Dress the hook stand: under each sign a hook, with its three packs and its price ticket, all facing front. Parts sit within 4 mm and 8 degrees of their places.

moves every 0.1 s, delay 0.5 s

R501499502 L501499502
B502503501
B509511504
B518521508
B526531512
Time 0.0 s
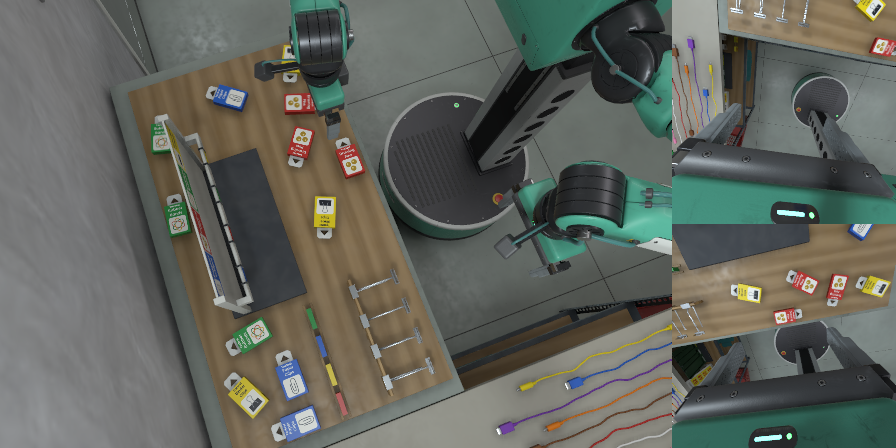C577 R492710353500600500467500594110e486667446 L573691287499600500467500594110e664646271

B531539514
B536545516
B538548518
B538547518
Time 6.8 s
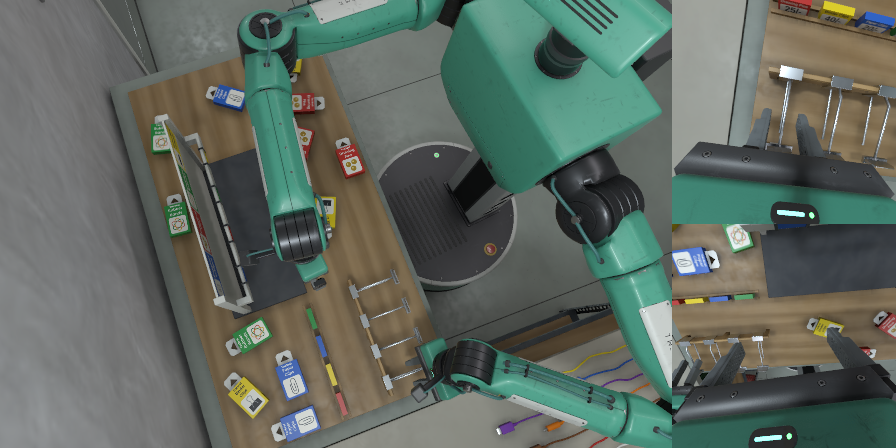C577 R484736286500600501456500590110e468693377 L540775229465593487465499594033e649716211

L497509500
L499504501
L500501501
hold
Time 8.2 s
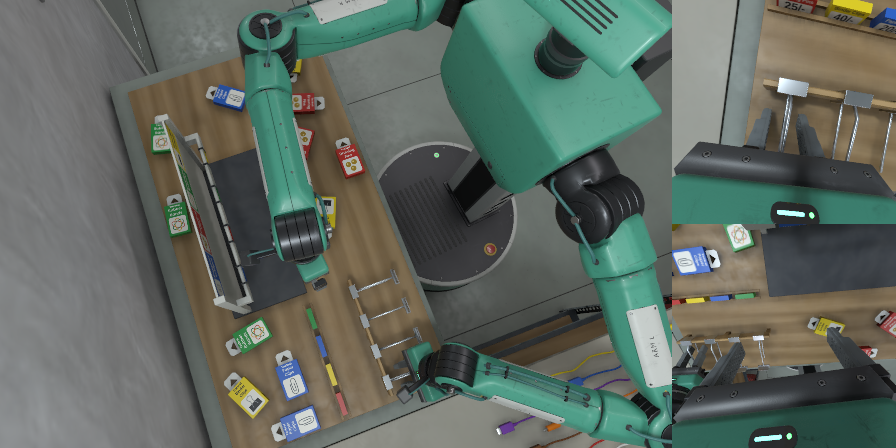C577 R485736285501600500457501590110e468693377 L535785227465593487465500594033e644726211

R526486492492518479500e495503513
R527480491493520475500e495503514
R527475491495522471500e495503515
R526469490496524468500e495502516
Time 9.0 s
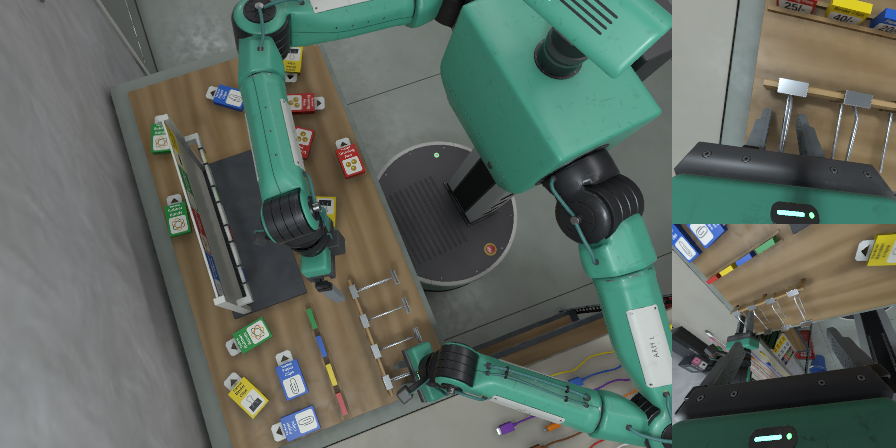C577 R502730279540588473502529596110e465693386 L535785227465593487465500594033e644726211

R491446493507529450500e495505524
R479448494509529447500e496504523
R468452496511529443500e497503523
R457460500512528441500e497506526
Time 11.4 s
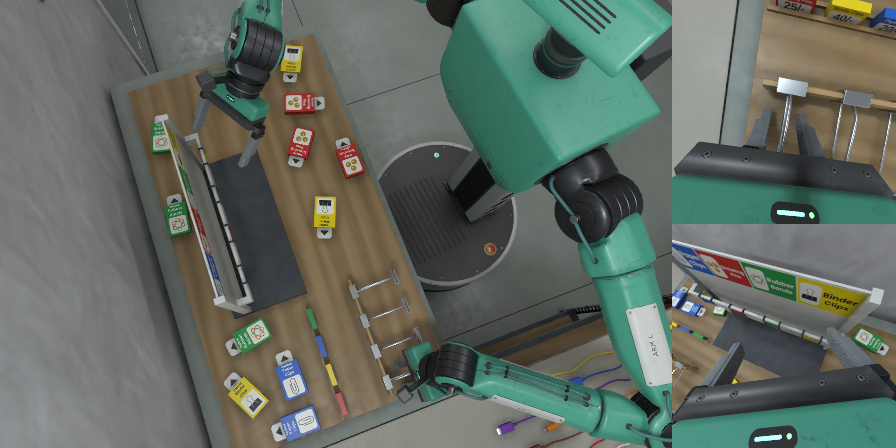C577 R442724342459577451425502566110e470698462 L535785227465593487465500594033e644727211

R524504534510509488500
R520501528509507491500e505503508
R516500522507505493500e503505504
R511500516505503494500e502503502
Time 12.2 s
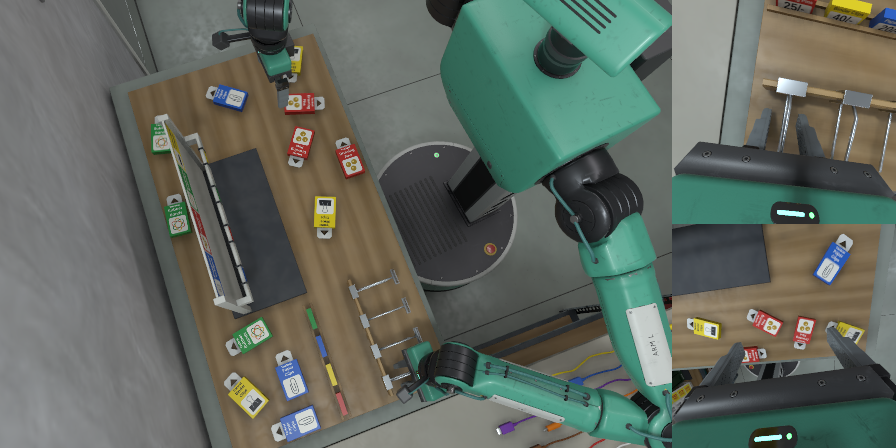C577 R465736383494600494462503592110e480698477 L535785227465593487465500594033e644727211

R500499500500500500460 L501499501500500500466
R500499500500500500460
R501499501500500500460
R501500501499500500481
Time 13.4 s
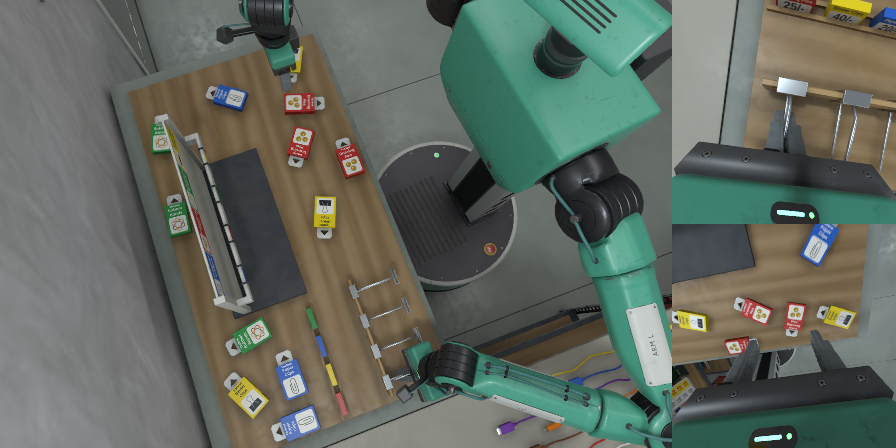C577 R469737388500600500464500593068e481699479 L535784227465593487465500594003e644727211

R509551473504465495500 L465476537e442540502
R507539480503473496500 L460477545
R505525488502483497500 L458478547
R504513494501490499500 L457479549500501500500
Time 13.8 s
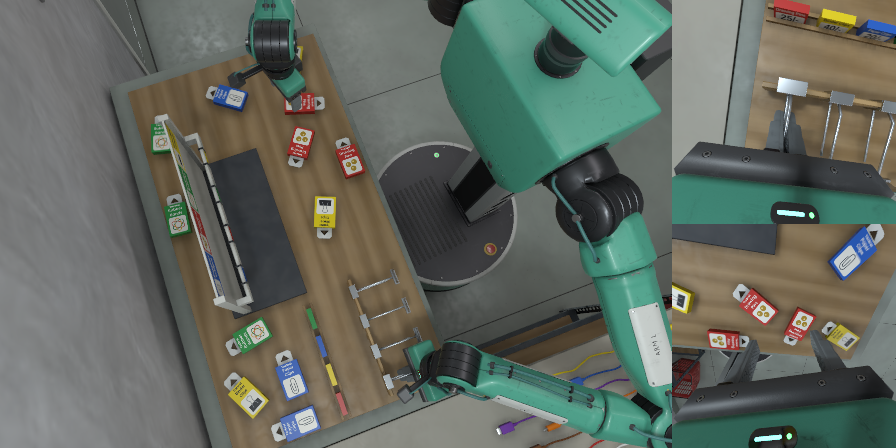C577 R471752380502600506433497574068e474704469 L534777229466593487465500594003e642726210

L457479549e421501512
L458479549e425479509
L458478548500500500500e430468509
L457479548e433463514
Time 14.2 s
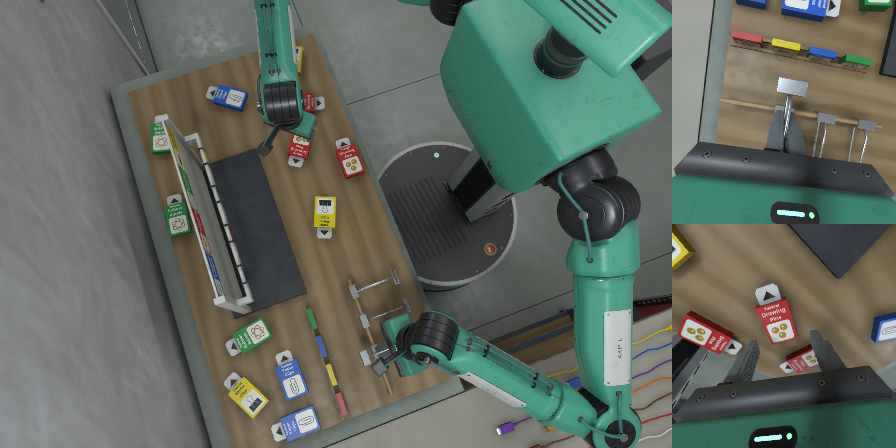C577 R475774368504599515405499532068e467712453 L520767243465593487465500594003e619742212

L457479547e438461518
L457479548e440468527
L457479548501500500500e444467531
R501499500 L458481545e451471534
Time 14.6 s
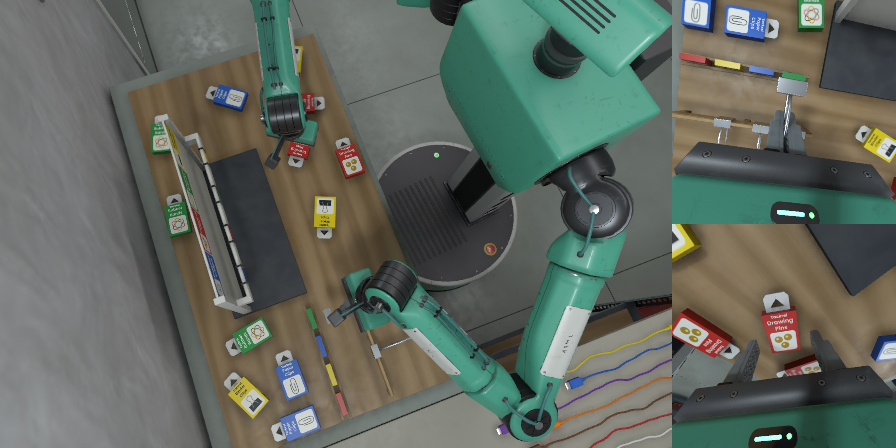C577 R475777366504598517403500523068e466714450 L501758264465593487465501594003e585743217

L459482541e457480537
L464488531501501500500e467488533
L470493520e477494526
L479497509
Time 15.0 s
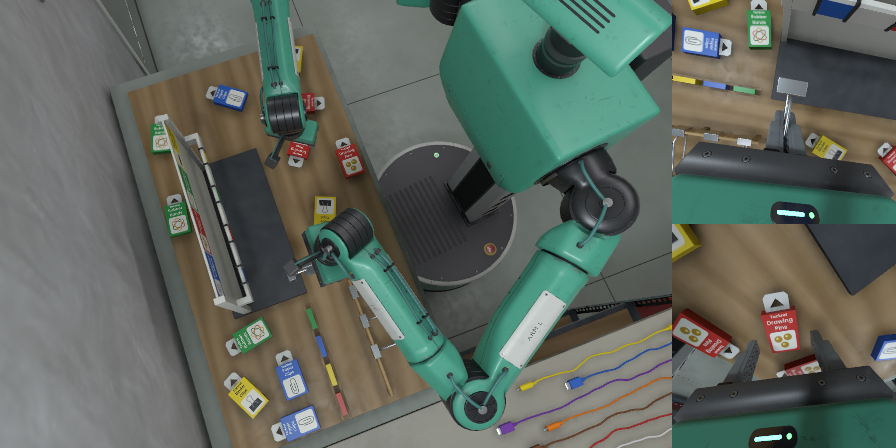C577 R475777366504599517403500524068e466714450 L481749285466593486465501594003e556728226

L488501501
L495502497
hold
L501499499
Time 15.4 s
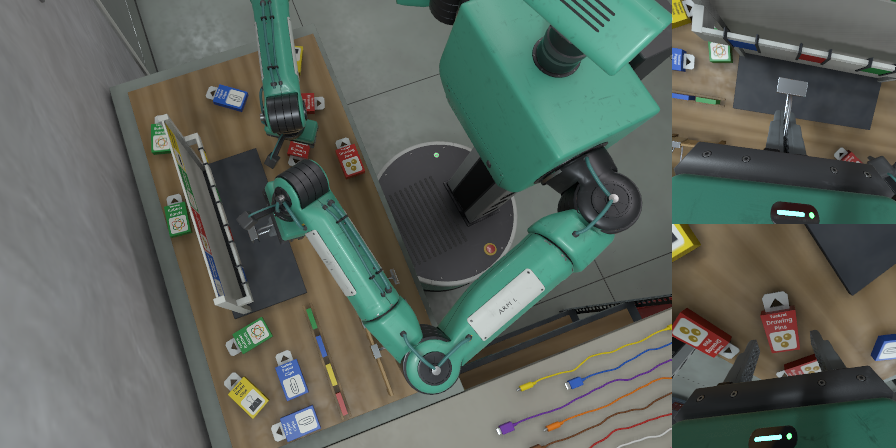C577 R475777366504599517403500524068e466714450 L463742303467593487465501594003e538717241

hold
hold
hold
hold
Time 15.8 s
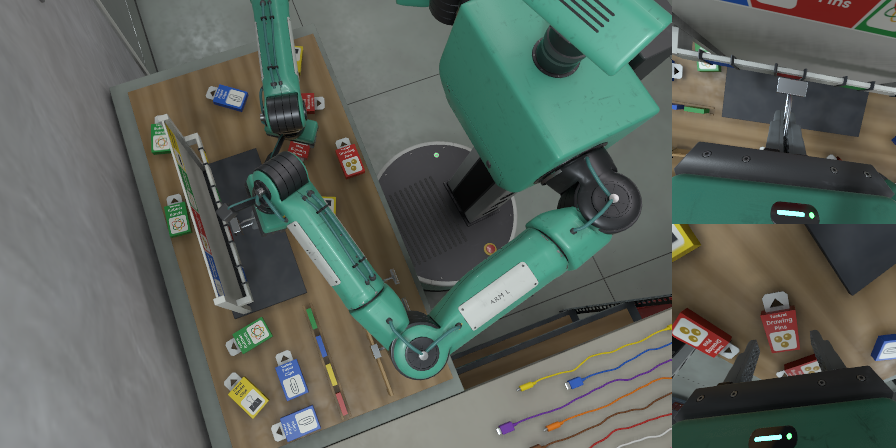C577 R475777366504599517403500524068e466714450 L456742305466593488466500594003e534717245

R502498499 L503499498
hold
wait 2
R503504501 L498498499
R504509502 L494498497500499500500
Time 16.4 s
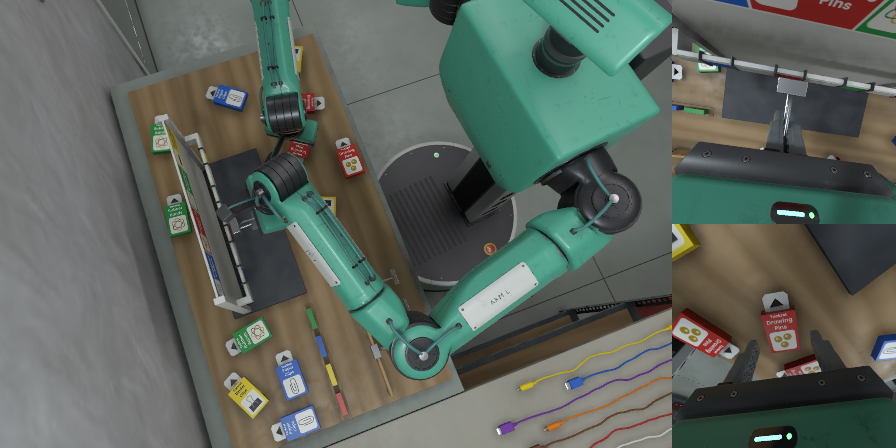C577 R475777366504599517403500524068e466714450 L456742305466593488466500594003e534717245

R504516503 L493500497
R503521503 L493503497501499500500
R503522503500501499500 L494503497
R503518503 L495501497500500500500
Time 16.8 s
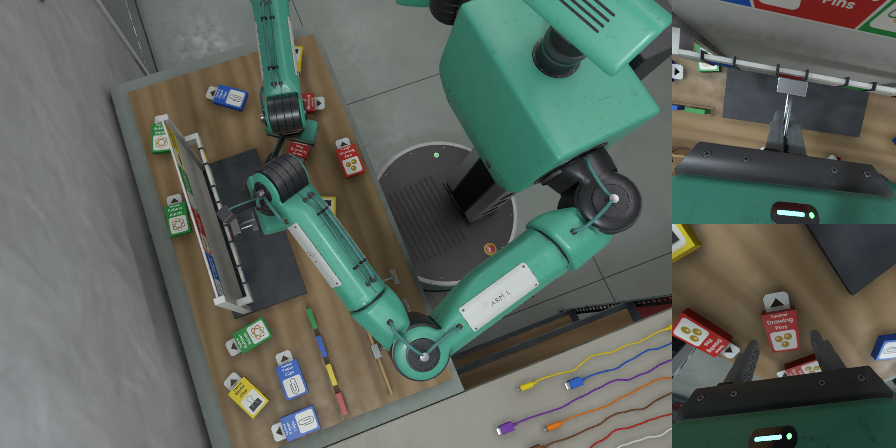C577 R476777366504599516403500524068e466714450 L456742305466593488466500594003e534717245

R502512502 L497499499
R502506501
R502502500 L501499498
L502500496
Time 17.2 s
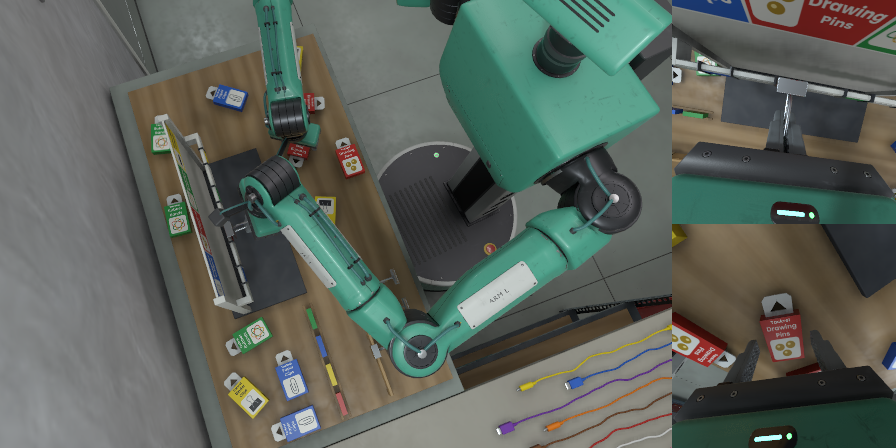C577 R477785368504599517403500524068e466717450 L453743304467594488464500593003e533717246

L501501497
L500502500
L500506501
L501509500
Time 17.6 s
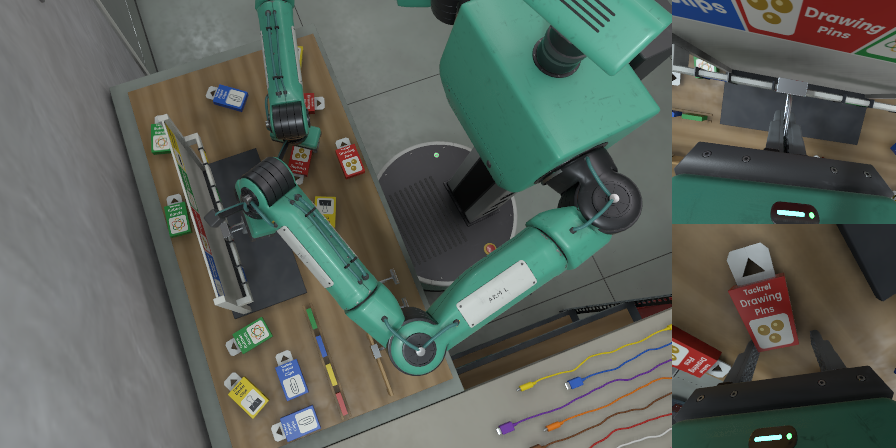C577 R477790368505598516403501524068e467720451 L451743303467594488465500594003e533717247

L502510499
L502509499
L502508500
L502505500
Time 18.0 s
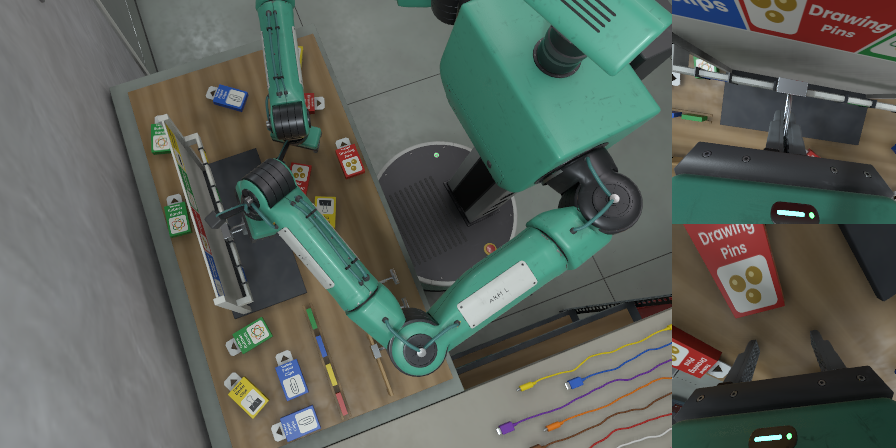C577 R477790368505599517403501524068e467720451 L451744303467594488465500594003e533717247

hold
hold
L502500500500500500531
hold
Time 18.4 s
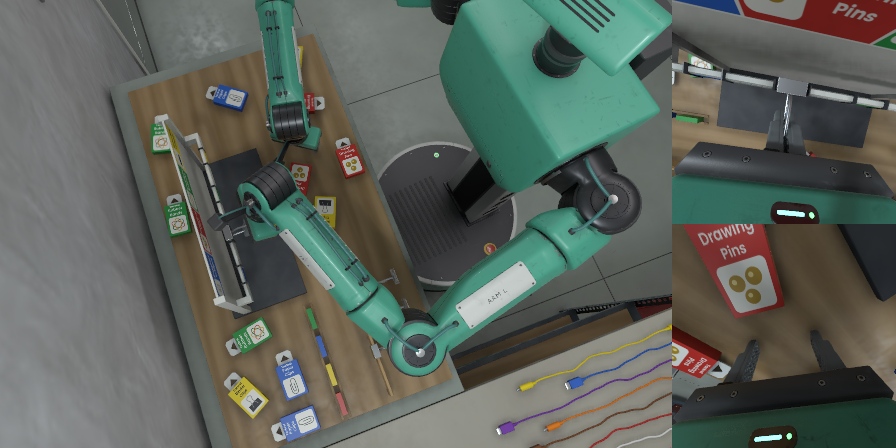C577 R477790368505598517403501525068e467720451 L451748303467594488465500593003e534720247

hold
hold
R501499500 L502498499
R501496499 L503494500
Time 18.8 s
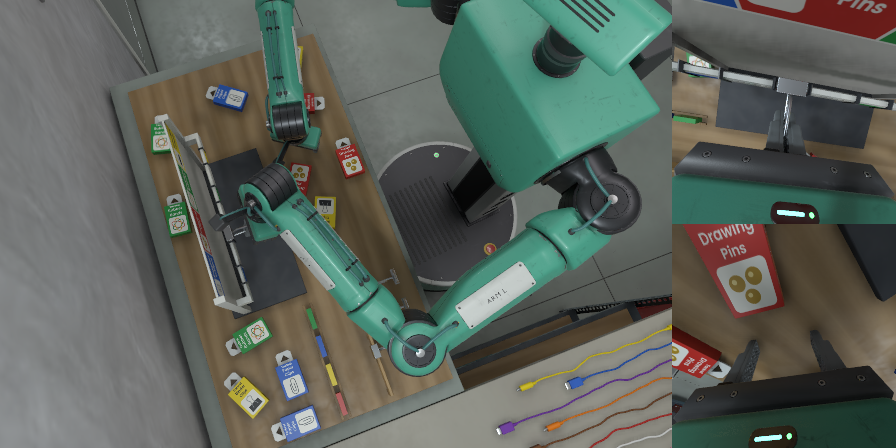C577 R477790368505599517403501524068e467720451 L452749303467594488465500594003e534721247

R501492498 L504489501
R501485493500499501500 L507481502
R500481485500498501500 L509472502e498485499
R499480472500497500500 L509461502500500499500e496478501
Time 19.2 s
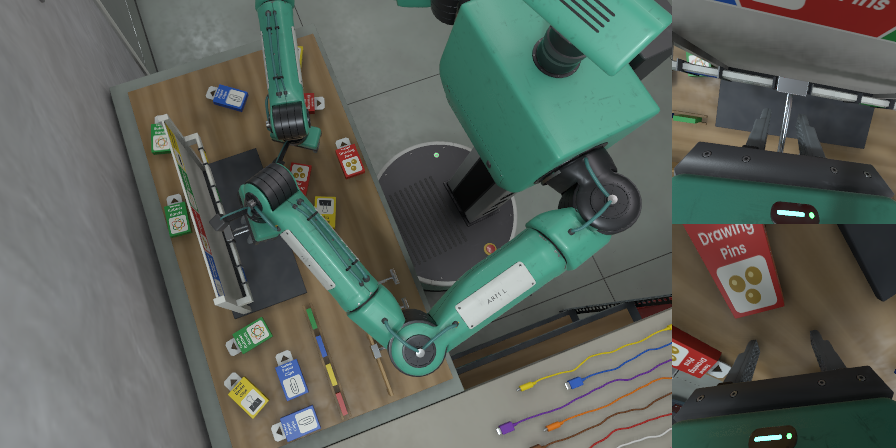C577 R477790368505598517403501524068e467720451 L452750303467594488465500594034e534721247

R499482462500496500500 L509455501501500498500e496467500
R499485456500495500500 L512458496501500498500e502463493
R500490456500495500500 L518466490501500498500
R500493466500496501500e495501475 L529486483501500497500e518479477
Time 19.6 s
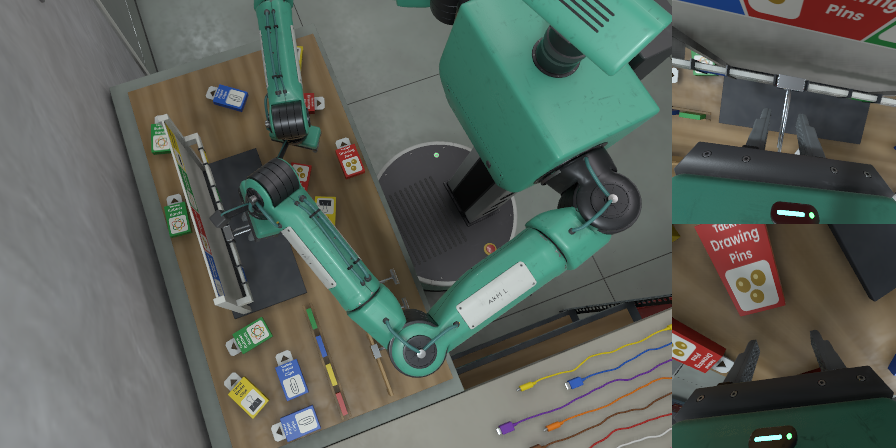C577 R477786366504599516403500523068e467719450 L454744304467594488465500594034e534719246

R501496477500497501500e497497476 L539505477501500497500e527492468
R501498490 L546519473501500498500e533510464
R501499497 L550529470501500497500
L550531469501500497500
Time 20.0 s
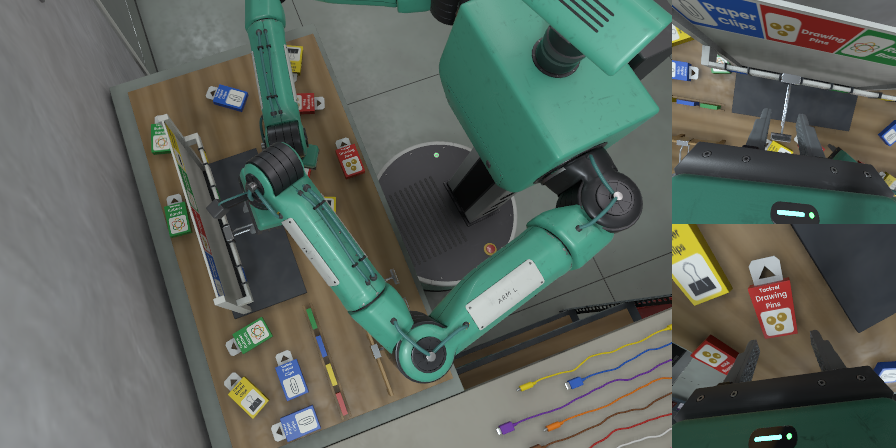C577 R476779350504598517401501517068e462717435 L458726303469594488465500594034e533706245

L551531470501500497500
L551531470501500497500
L551532469501500497500
R501499500 L551532470501500497500
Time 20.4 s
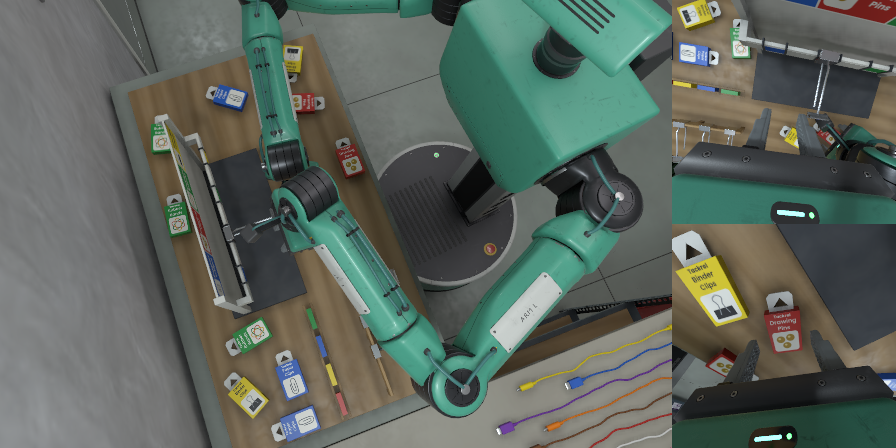C577 R476778342502598517401500514068e461717424 L475730293472596490465500594034e544703232

L551532470501500496500e561511478
L549533471501500496500e561508483
L544535475501500497500e557506488
L535536481501500498500e547512494
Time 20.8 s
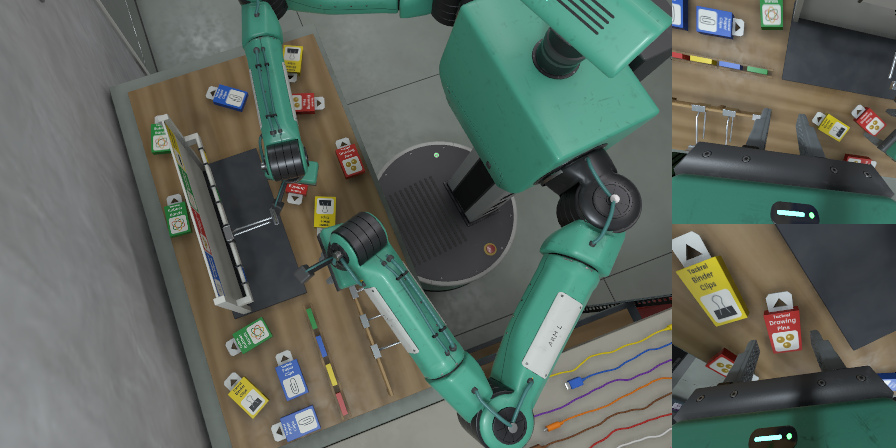C577 R476778342502599517401500514068e461717424 L496744279476597491465500594034e565712217

L524533486501500498500e534513498
L513526493500500498500e518512500
L505518498e505507501
L501508501
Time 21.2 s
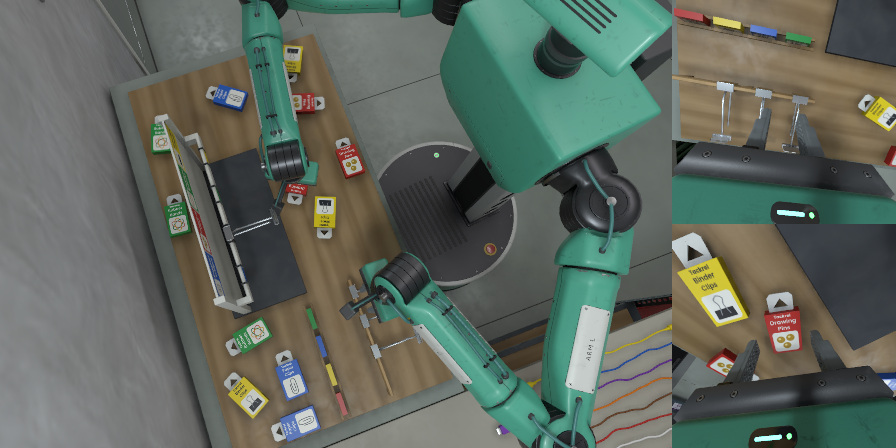C577 R476778341502598517401500514068e461716424 L517758266480598493465500594034e591718207

hold
L501499502
hold
hold
